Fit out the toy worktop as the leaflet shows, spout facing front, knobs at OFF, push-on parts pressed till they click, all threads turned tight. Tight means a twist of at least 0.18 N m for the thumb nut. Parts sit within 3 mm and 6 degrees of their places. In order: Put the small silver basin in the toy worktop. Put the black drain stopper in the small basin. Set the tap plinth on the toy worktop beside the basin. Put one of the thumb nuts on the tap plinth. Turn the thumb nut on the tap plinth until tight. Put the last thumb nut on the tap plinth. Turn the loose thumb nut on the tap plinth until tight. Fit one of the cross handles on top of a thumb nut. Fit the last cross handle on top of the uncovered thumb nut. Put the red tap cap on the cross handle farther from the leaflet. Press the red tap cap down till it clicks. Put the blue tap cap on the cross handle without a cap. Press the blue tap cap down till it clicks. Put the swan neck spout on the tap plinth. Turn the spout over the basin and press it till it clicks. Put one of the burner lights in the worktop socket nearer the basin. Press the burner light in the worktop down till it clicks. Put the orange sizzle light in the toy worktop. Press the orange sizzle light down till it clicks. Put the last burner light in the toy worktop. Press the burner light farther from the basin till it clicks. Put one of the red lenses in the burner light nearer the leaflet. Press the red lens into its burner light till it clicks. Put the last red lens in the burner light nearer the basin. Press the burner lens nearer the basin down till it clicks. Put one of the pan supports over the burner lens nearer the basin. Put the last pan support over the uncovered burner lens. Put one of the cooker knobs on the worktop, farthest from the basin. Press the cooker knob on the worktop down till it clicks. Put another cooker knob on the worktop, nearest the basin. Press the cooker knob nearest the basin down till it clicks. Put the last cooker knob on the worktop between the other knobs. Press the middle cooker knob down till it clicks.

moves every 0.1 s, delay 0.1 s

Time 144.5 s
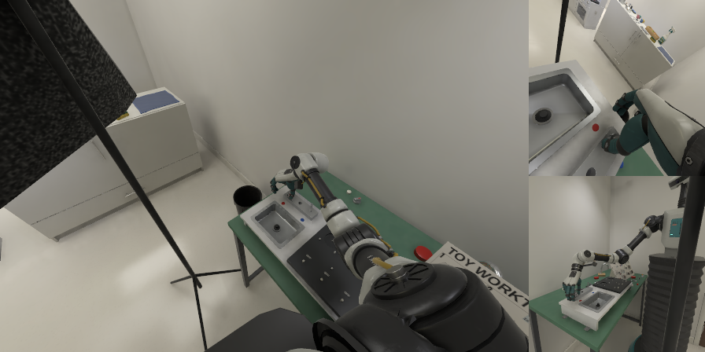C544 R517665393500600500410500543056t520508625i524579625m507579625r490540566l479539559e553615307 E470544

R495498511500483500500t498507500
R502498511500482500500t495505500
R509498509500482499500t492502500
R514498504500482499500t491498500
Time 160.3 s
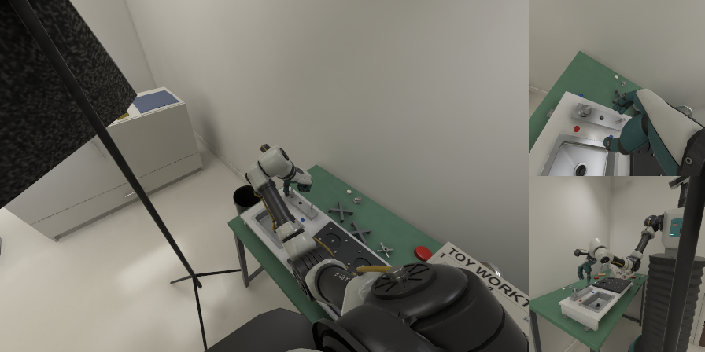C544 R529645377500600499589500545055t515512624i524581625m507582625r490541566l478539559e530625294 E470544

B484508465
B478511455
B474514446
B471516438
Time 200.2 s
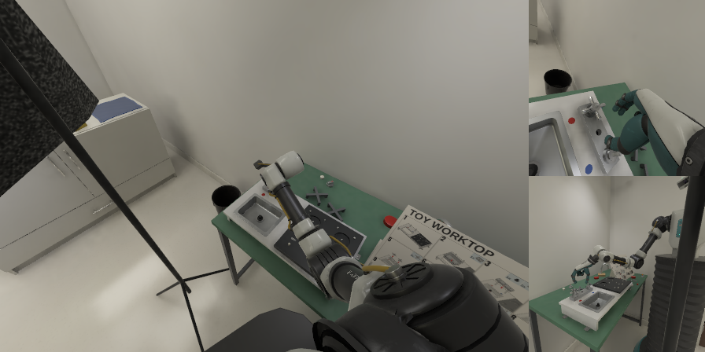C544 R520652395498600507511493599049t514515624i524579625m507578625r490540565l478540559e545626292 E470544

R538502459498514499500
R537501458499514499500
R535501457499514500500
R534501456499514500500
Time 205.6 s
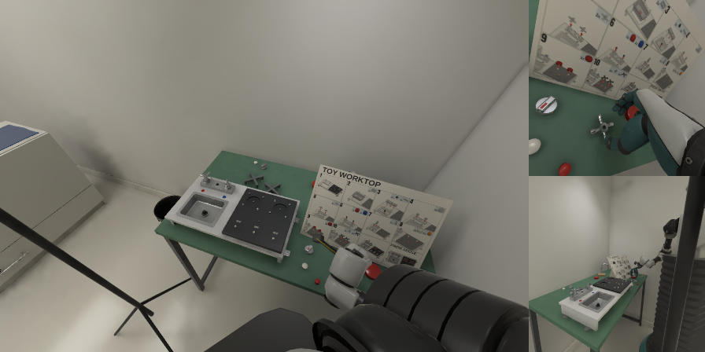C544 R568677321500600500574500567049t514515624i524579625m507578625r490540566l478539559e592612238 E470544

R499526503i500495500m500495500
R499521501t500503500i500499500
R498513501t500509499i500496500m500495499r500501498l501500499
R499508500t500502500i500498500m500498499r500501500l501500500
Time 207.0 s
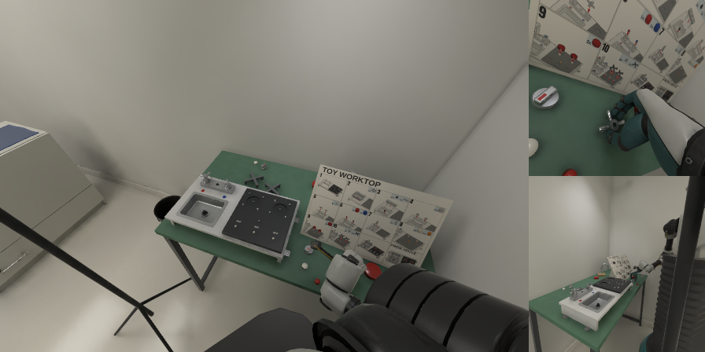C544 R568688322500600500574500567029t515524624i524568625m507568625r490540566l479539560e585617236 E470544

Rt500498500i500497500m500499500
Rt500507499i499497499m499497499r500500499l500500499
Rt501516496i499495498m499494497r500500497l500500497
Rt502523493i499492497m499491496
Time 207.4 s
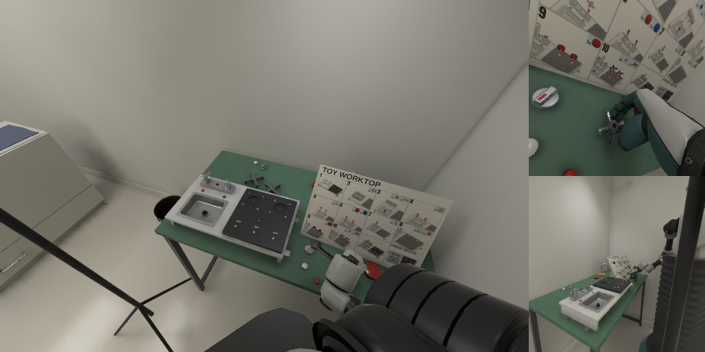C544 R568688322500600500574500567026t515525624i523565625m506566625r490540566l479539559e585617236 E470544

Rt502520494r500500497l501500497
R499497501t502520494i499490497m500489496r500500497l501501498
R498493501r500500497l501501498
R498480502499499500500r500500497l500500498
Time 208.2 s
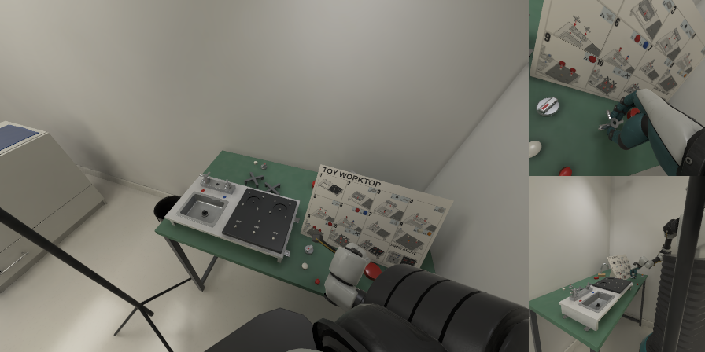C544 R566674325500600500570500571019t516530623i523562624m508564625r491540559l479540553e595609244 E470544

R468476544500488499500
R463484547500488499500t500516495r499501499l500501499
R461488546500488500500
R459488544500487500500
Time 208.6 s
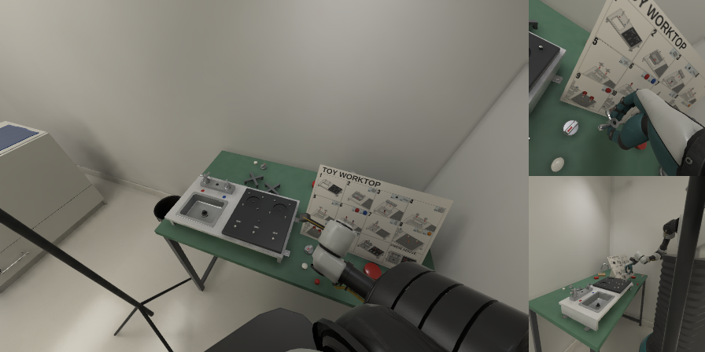C544 R555665341500600500559500581019t515530623i522562624m508565625r490541557l478541552e582622255 E470544

R458489542500487500500i500493498m498489495r500502499
R457489541500487500500
R455489540501487500500
R454489538501486500500
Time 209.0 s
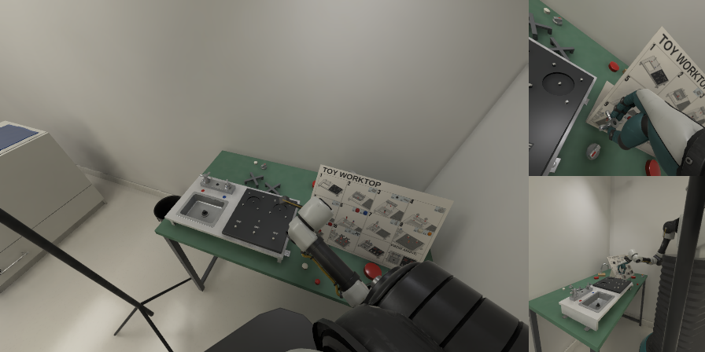C544 R539661358500600499544501590019t515530623i523563625m507565625r490543556l478542551e561631267 E470544

R453490537501486500500
R453490536500486500500
R452490535500486500500
R451490533500486500500
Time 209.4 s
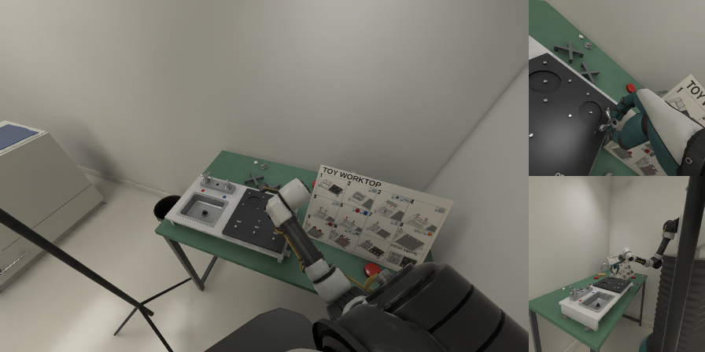C544 R521658372500600499526501597019t515530623i523563625m507565625r490543556l478542551e541633279 E470544

R450490532501485501500
R450490531501485501500
R450490530501485500500
R449489529501485500500
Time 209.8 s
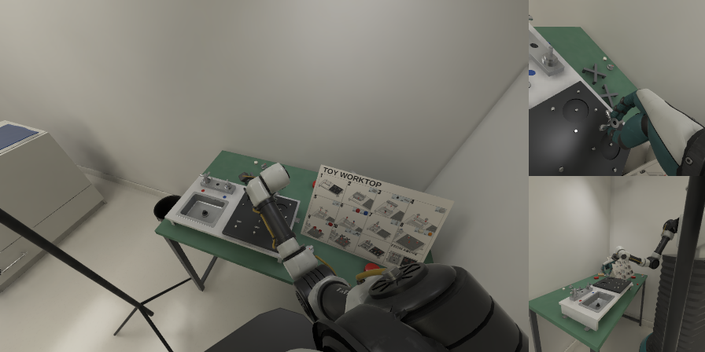C544 R502655385500600499506501600019t515530623i523563625m507565625r490543556l478542551e524628290 E470544

R449490527501485500500
R448490526500484501500
R447490526500483501500
R447490525501483501500
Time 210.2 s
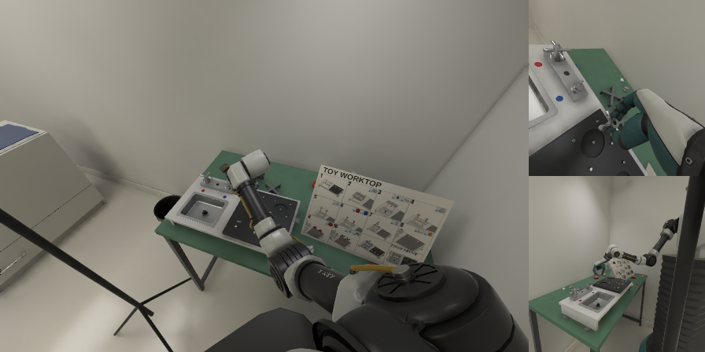C544 R482652396500600499485501599019t515530623i523563625m507565625r490543556l478542551e511618300 E470544

R446491523501483500500
R453495519501485500500
R464500513500489501500
R479504507500493501500
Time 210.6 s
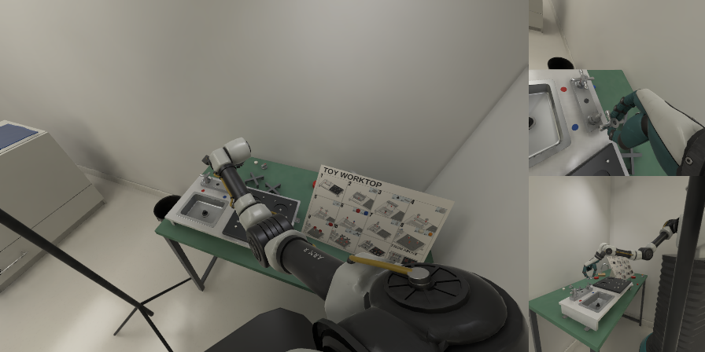C544 R463649405501600499464501593019t515530623i523563625m507565625r490543556l478542551e501604310 E470544

R491502502
hold
hold
hold
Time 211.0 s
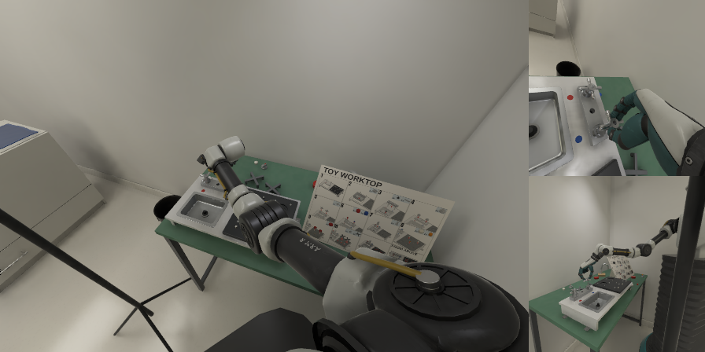C544 R459651407500600499460501592019t515530623i523563625m507565625r490543556l478542551e500601311 E470544

hold
hold
R500498498i501493498m498488494
R501497497
hold
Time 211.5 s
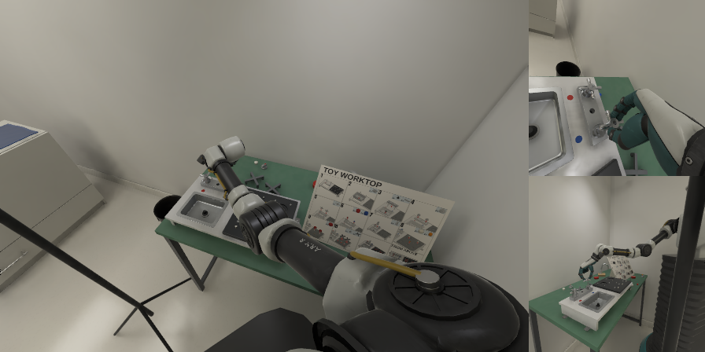C544 R459651406500600499460501592020t515530623i523563625m507565625r490543556l478542551e500602311 E470544

hold
hold
R500501497503500500500
R501504496505499501500
R501506495506498501500
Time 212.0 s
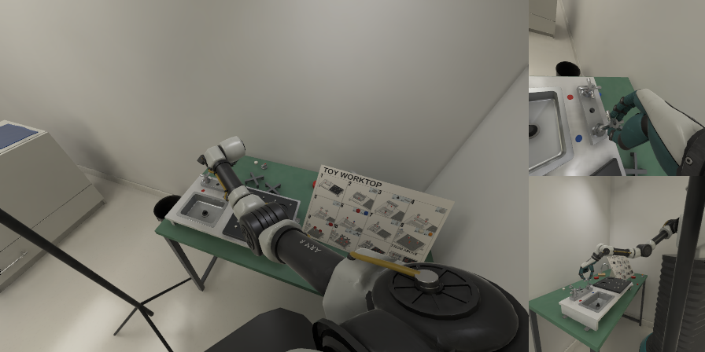C544 R460651406500600501460499592020t515529623i523563625m507564625r490543556l478542551e500604309 E470544

R501504496506498502500
R500504497
R500504498
R499504499
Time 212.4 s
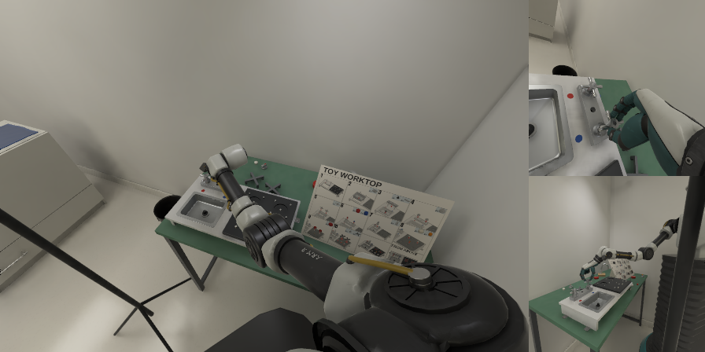C544 R460653406497600508458492591020t515529623i523563625m507564625r490543556l478542551e502608307 E470544

R500505499
R500505499
hold
hold
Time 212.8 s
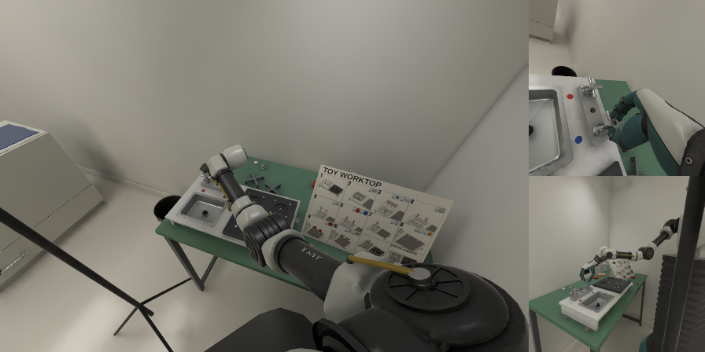C544 R459653406497600508458491590020t514529623i523563625m507564625r490543556l478542551e501607308 E470544

R501503499
R501500500
hold
R499500500
hold
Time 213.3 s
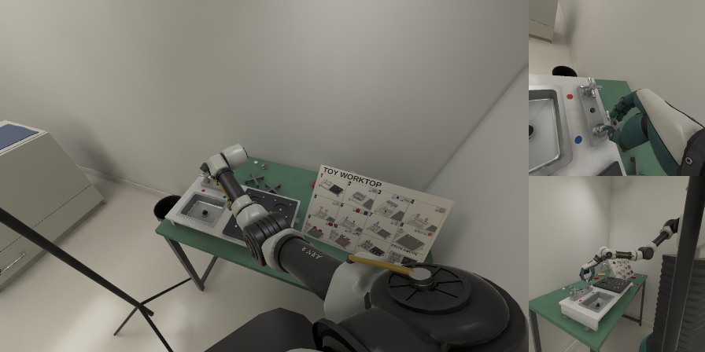C544 R460653406497600507458492591020t514529623i523563625m507564625r490543556l478542551e502607307 E470544

R498500498
R498500496i500494498m499489495
R499500495
hold
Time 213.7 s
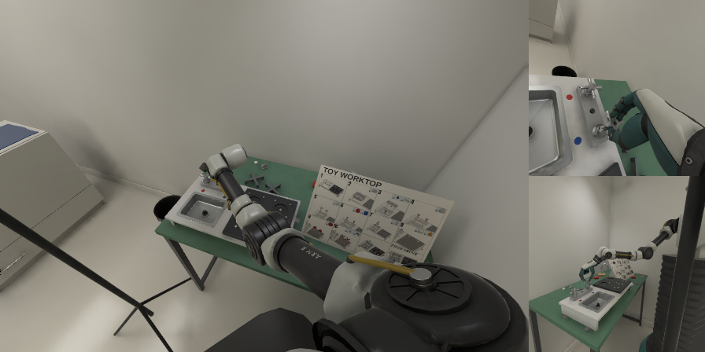C544 R459653406497600508458492591020t514529623i523563625m507564625r490543556l478542551e501607307 E470544

R501499497
R501497498
R502497498
hold
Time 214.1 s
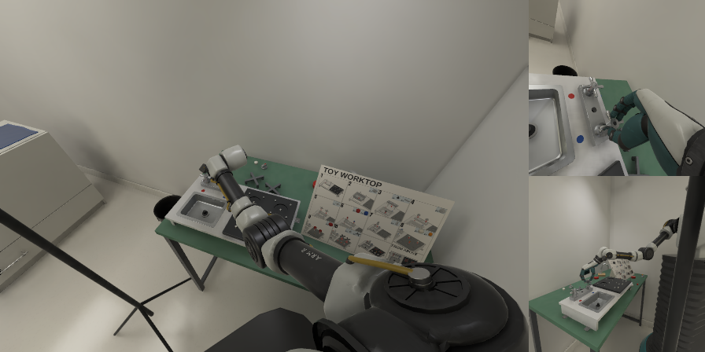C544 R459654405497600507458492591020t515529623i523563625m507564625r490543556l478542551e502608306 E470544

R503498499
hold
R502498500t501516495m498488494
R501498501
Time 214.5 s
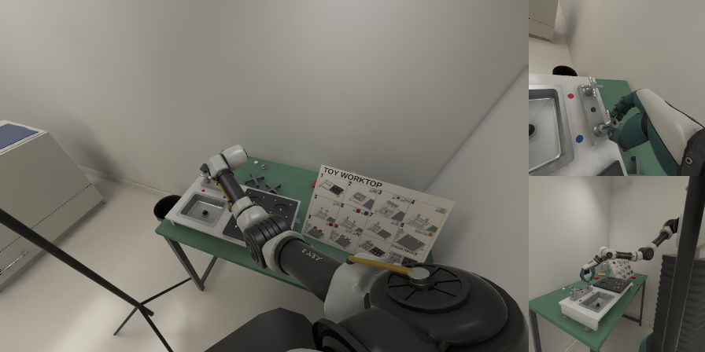C544 R460654405497600507458492591020t516530623i523564625m507565625r490543556l478542551e502608306 E470544

hold
R500498500
R500498499
R500500499
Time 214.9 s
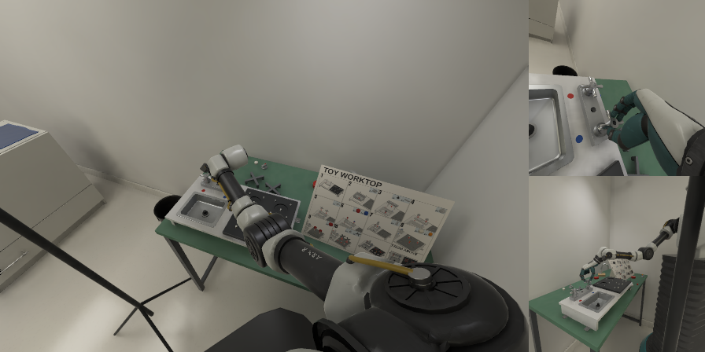C544 R460654406497600507458492591020t516529623i523564625m506564625r490543556l478542551e502607307 E470544

R500502499
R500502499
hold
hold
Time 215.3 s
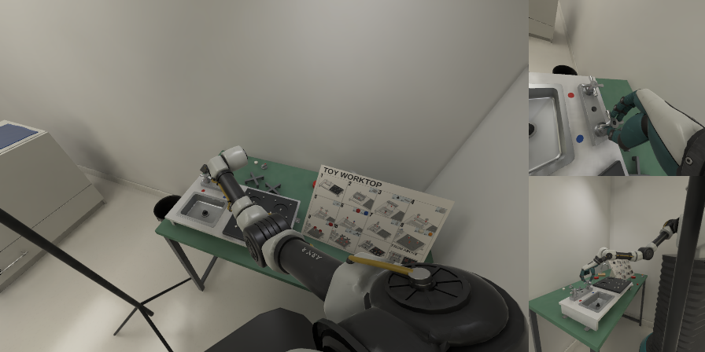C544 R460655406497600507458492591020t516529623i523564625m506564625r490543556l478542551e502608307 E470544

hold
R500508499
R500516499
R500516499t499517495m499488495
R500508499
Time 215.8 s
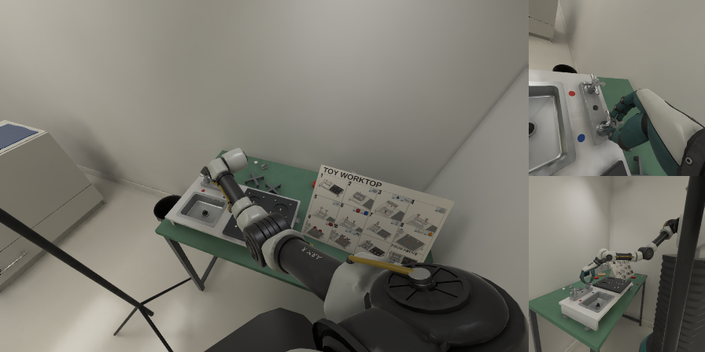C544 R460659406497600507458492591020t516529623i523563625m506564625r490543556l478542551e502607307 E470544

R500502499
hold
hold
R500500499t499509498i500497500m499494498
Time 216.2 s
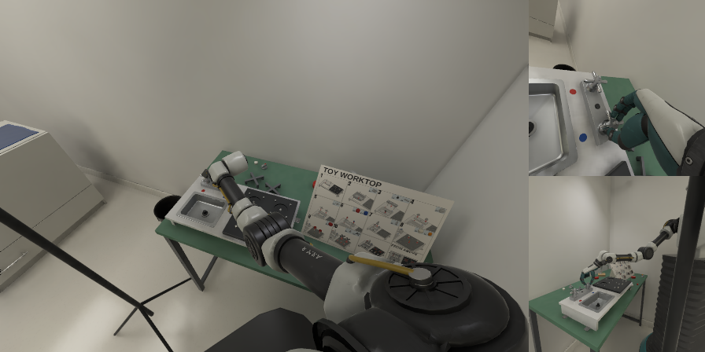C544 R460660406497600508458492591020t516528624i523563624m506564625r490543556l478542551e502607308 E470544

R500499499t500501500i500501500m500500501
R500498498t500498500i500503500m500502500
R500497498t500496500i500505500m500505500
R500495498t499491500i500511501m500511500r500499502l500499501
R500490498t499490500i501511501m500512500r500497503l500500503
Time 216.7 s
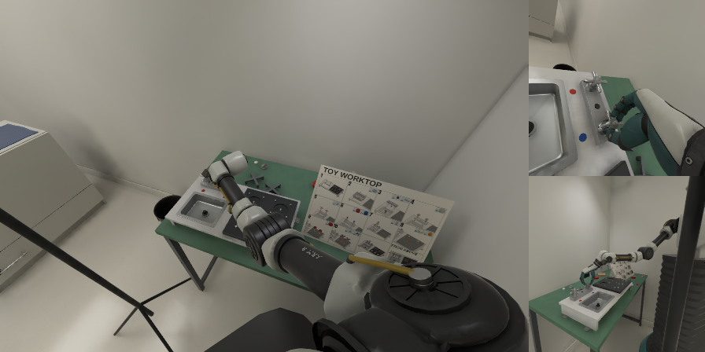C544 R460660406497600507458492591027t516525624i523566625m507567625r490543556l478542551e502607307 E470544

R499485498t499494500i501507500m500507500r500499505l500499504
R502482497t500498500r500499503
R518483491500503500500t500501500r500500502l501498505
R537485484500506499500r500501504l501498503
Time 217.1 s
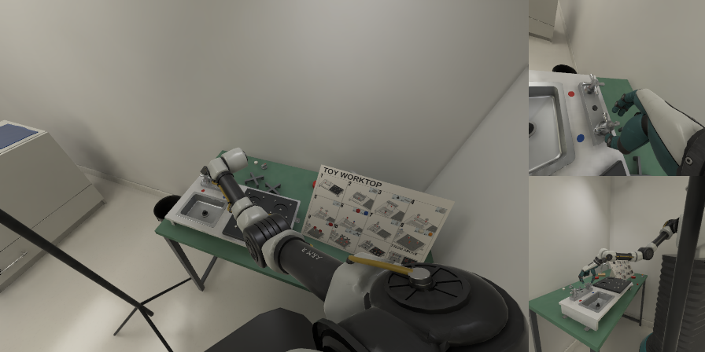C544 R460655405497600508458492591043t515517624i524575625m507576625r490541561l478541555e503609305 E470544

R551492477499509499500r500500504l501499503
R554498475499509500500
R555503473499508500500l500500501
R554504472499507500500r500499501l500500501
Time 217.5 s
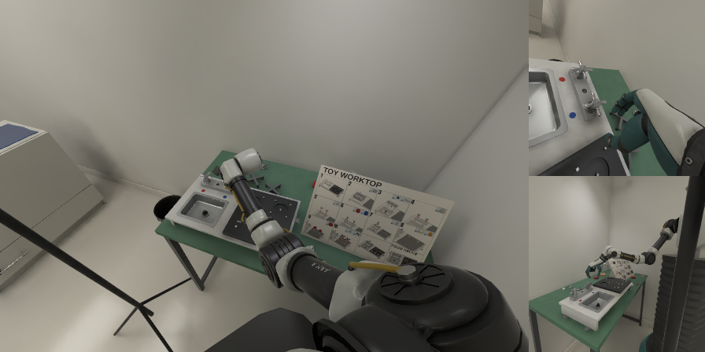C544 R479653397498600507469493595042t515518624i524575625m507576625r490541564l479539559e516622296 E470544

R552504470499507499500r500499501
R550504468499507499500
R550504466499506499500r500500501
R549504464499505500500
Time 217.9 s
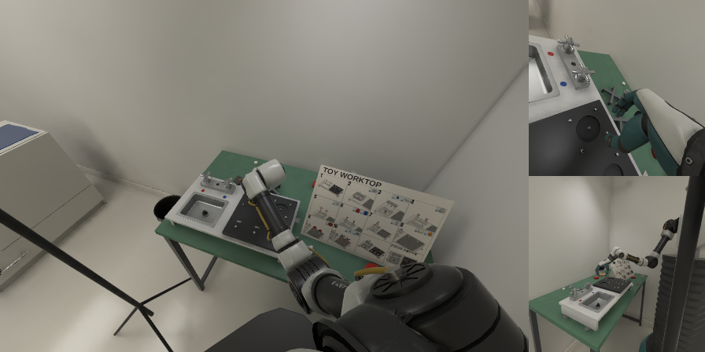C544 R499655386500600506478494597042t515518624i524575625m507576625r490540565l479539560e534630285 E470544

R548505463498504500500
R546505461498504500500
R544505460
R542505457499502500500
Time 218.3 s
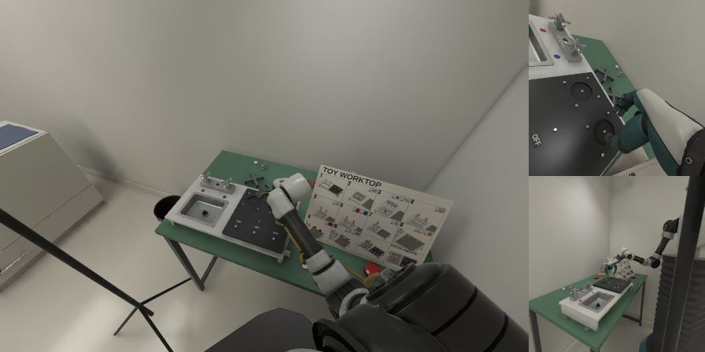C544 R518657372500600505484495599042t515518624i524575625m507576625r490540566l479539560e558631273 E470544

R539505456499501500500
R537506453
R533506450498500499500
R529507448498499499500
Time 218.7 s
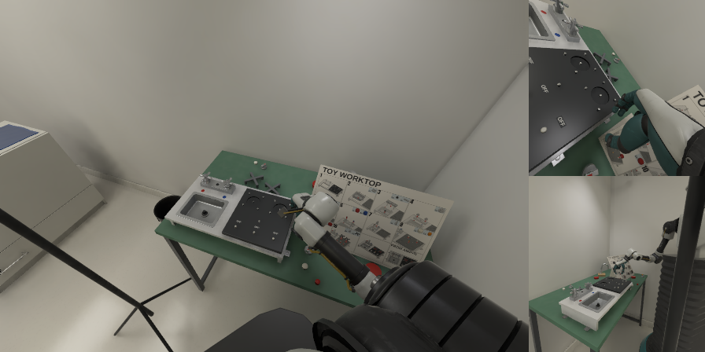C544 R533660354500600504485496599042t515518624i524575625m507576625r490540566l479539560e586618261 E470544

R523507446498498500500
R519508444498497500500
R514508442498497500500
R510510443498497500500
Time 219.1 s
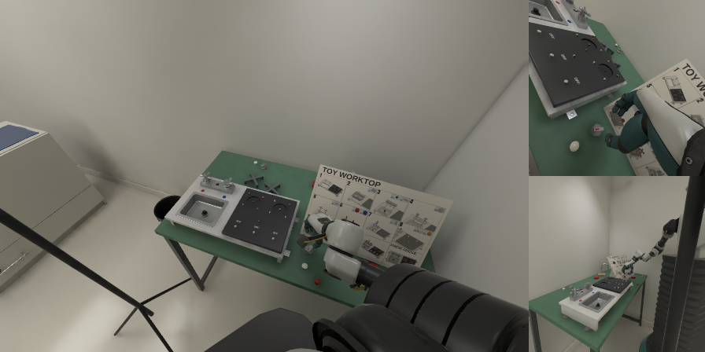C544 R542662333500600502482498598042t515518624i524575625m507576625r490540566l479539560e606595254 E470544

R505516450498498500500
R503523458498498500500
R501527470
R500528484
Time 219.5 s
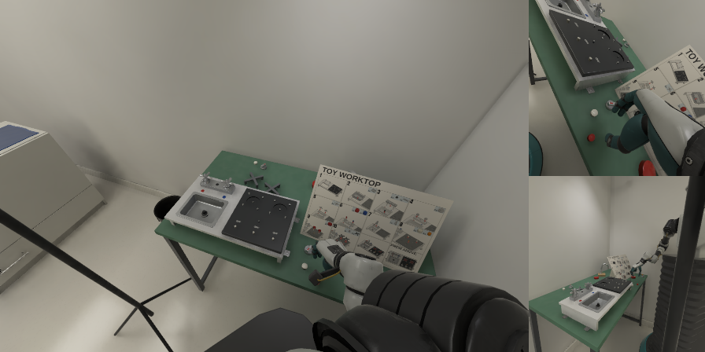C544 R545669315500600501479499598042t515518624i524575625m507576625r490540566l479539560e602597233 E470544

R498522495
hold
R499503501
hold
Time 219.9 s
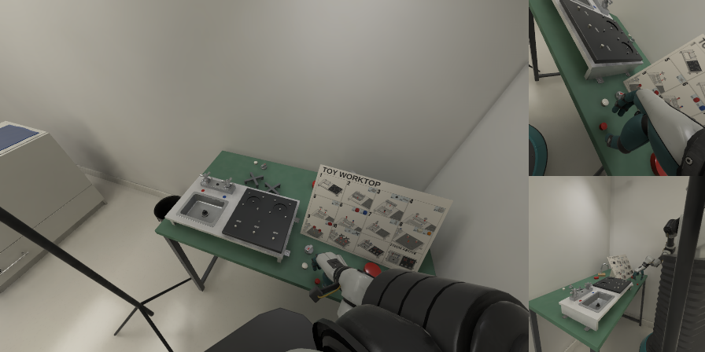C544 R546677312500600500479500598042t515518624i524575625m507576625r490540566l479539560e596602228 E470544

R499499500
hold
hold
R497499501
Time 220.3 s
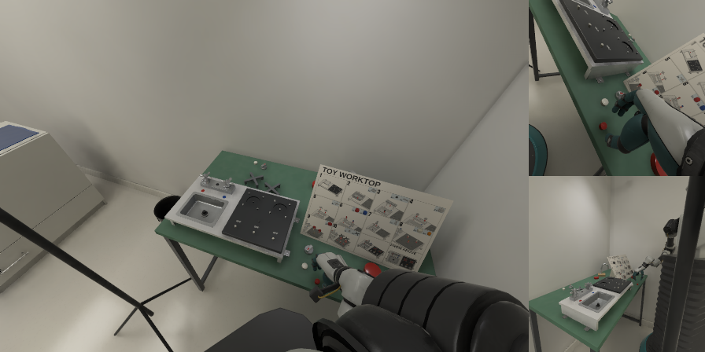C544 R546677312500600500479500598042t515518624i524575625m507576625r490540566l479539560e596602228 E470544

R496499502
hold
hold
hold
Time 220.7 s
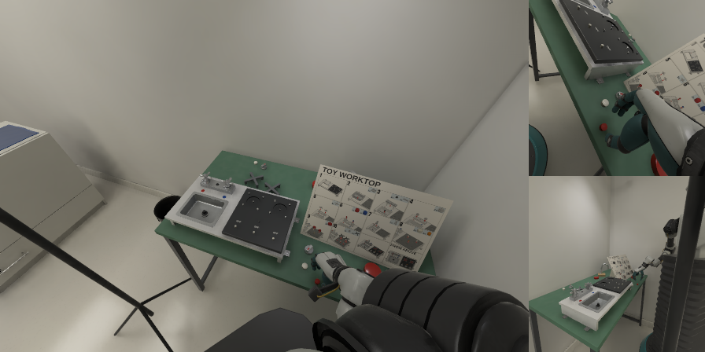C544 R545677312500600500479500598042t515518624i524575625m507576625r490540566l479539560e596603228 E470544

R498511501t500504500i500496500m500495500
R498523501
R498527500t500504500
R499521500t500503500i500496500m500496500
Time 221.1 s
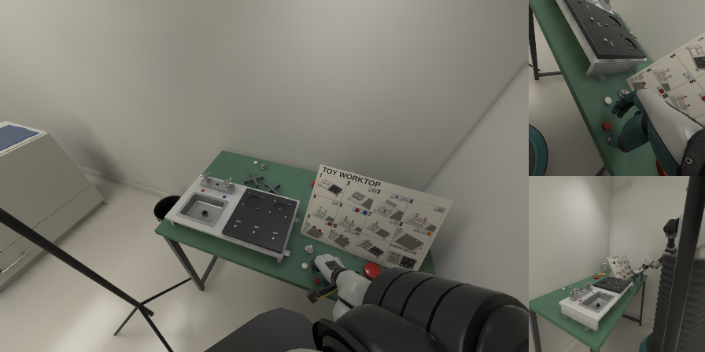C544 R545684313500600500479500598035t515522624i524571625m507571625r490540566l479539560e590608225 E470544

R499514500t500503500
R499508501t500501500i499500500m500499500
R499503501t501508499i499497500m500496499r500500498l500500498
R499501500t500503500i500499500m500499500r499500500l501500500
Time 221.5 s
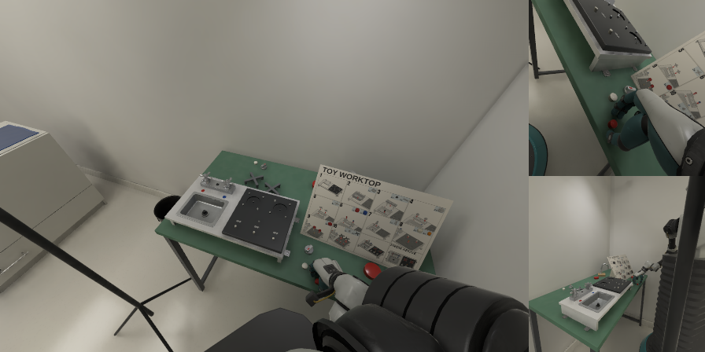C544 R545688313500600500479500598029t515525624i523569625m506568625r490540566l479539559e587611224 E470544

Rt501510498i500495499m500495499r500500498l500500498
Rt499497501i501500501m500501501r500500501l500500501
Ri500501501
Rt499500501i500497501m500496501
